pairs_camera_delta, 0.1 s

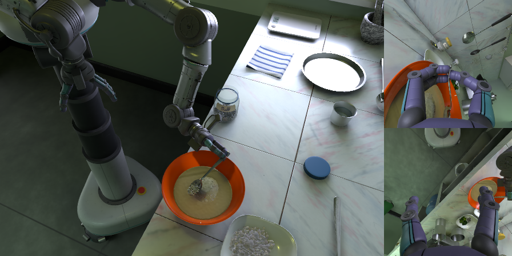R -207 -53 589, 0 64 76, 93 -28 24, 83, tips 0 -50 96, 8 49 97, -8 49 97. L 81 71 697, 67 61 -42, -38 -20 -90, 0, tips 0 6 84, 8 -3 85, -8 -3 84. Camera 717, 0 -64 -77

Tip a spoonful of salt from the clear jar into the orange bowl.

R: position x=+0 y=+0 z=+0 | L: position x=-9 y=+3 z=-15 rotation rx=+7.7 ry=+6.3 rz=-4.0 thumb thumb_x=+0 thumb_y=-11 thumb_z=-10 index index_x=+0 index_y=+9 index_z=-7 middle middle_x=+0 middle_y=+8 middle_z=-6
